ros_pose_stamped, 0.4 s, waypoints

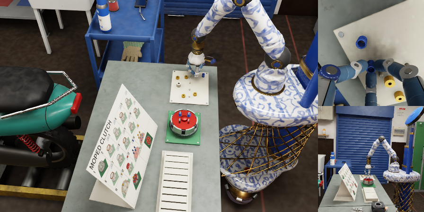R 364 -222 33, -1 0 -100, 91 42 -1, 11, tips 0 -14 146, 12 7 146, -11 7 146. Base. Camera 735 972 1212, -9 -64 -76, -99 15 -1
pose: {position: {x: 0.3637, y: -0.2221, z: 0.0325}, orientation: {x: -0.538, y: -0.843, z: 0.002, w: 0.003}}
gripper: {position: 0.0113}
thumb: {thumb_x: 0.0000, thumb_y: -0.0142, thumb_z: 0.1458}
index: {index_x: 0.0119, index_y: 0.0068, index_z: 0.1459}
middle: {middle_x: -0.0112, middle_y: 0.0066, middle_z: 0.1458}
base: {forward: 0.0000, left: 0.0000, turn_left: 0.000}

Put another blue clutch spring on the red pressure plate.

pose: {position: {x: 0.3649, y: -0.2187, z: 0.0453}, orientation: {x: -0.538, y: -0.843, z: 0.002, w: 0.004}}
gripper: {position: 0.0000}
thumb: {thumb_x: 0.0000, thumb_y: -0.0068, thumb_z: 0.1429}
index: {index_x: 0.0022, index_y: 0.0008, index_z: 0.1410}
middle: {middle_x: -0.0018, middle_y: 0.0012, middle_z: 0.1409}
base: {forward: -0.0002, left: 0.0000, turn_left: 0.000}
